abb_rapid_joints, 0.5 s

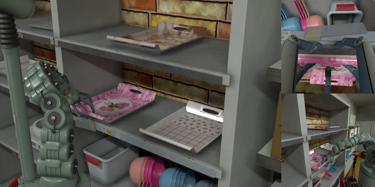R joints -32 10 -21 19 2 17 26, 508 353 1186, 60 -8 -79, 68 58 45, 56, tips 0 -33 191, 32 -10 192, 20 28 191, -20 28 191, -31 -10 192. Torso joints 261. Camera -682 -1023 2009, 71 60 -37, 64 -77 -1
MoveAbsJ [-31.6,9.8,-21.3,18.9,1.9,17.0,26.1], vmax, fine, tool0;
g_MoveTo 55.6;
Set_thumb [0.0,-33.3,191.4];
Set_index [32.0,-10.4,191.7];
Set_middle [20.3,27.9,191.3];
Set_ring [-20.1,27.7,191.3];
Set_little [-30.8,-10.0,191.5];
Set_torso [260.6];

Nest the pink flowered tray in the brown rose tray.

MoveAbsJ [-31.3,10.0,-21.9,19.3,1.8,16.2,26.6], vmax, fine, tool0;
g_MoveTo 37.1;
Set_thumb [0.0,-23.2,191.3];
Set_index [22.1,-6.8,191.7];
Set_middle [14.5,20.0,191.3];
Set_ring [-14.3,19.9,191.3];
Set_little [-20.9,-6.4,191.5];
